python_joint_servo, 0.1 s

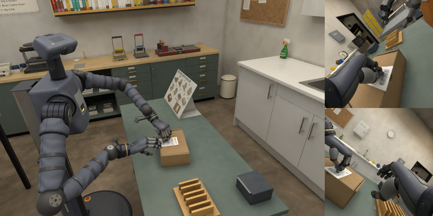R joints -8 53 -34 134 -46 -45 83, 461 -196 971, 73 10 -68, 67 11 73, 51, tips 15 14 125, 21 80 126, 4 81 125, -13 81 122, -28 84 110. L joints 64 31 -94 95 40 -20 29, 539 -40 893, 20 -30 -93, -49 79 -36, 0, tips 14 -56 119, 22 -47 123, 4 -47 123, -13 -50 121, -28 -53 109. Torso joints 747. Base. Camera 395 -1055 1664, 12 87 -47, 98 -17 -6
right.servo_j([-0.146, 0.928, -0.588, 2.337, -0.798, -0.778, 1.448])
right.gripper.move(0.051)
right.move_thumb(0.015, 0.014, 0.125)
right.move_index(0.021, 0.080, 0.126)
right.move_middle(0.004, 0.081, 0.125)
right.move_ring(-0.013, 0.081, 0.122)
right.move_little(-0.028, 0.084, 0.110)
left.servo_j([1.124, 0.541, -1.635, 1.657, 0.698, -0.345, 0.510])
left.gripper.move(0.000)
left.move_thumb(0.014, -0.056, 0.119)
left.move_index(0.022, -0.047, 0.123)
left.move_middle(0.004, -0.047, 0.123)
left.move_ring(-0.013, -0.050, 0.121)
left.move_little(-0.028, -0.053, 0.109)
torso.move(0.747)
base.move(0.000, 0.000, 0.000)

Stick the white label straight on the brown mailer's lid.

right.servo_j([-0.168, 1.049, -0.527, 2.347, -0.720, -0.737, 1.512])
right.gripper.move(0.062)
right.move_thumb(0.015, 0.008, 0.125)
right.move_index(0.021, 0.086, 0.125)
right.move_middle(0.004, 0.085, 0.125)
right.move_ring(-0.013, 0.085, 0.122)
right.move_little(-0.027, 0.088, 0.109)
left.servo_j([1.183, 0.445, -1.716, 1.518, 0.809, -0.288, 0.473])
left.move_thumb(0.012, -0.043, 0.123)
left.move_index(0.024, -0.049, 0.125)
left.move_middle(0.004, -0.050, 0.126)
left.move_ring(-0.013, -0.051, 0.122)
torso.move(0.746)
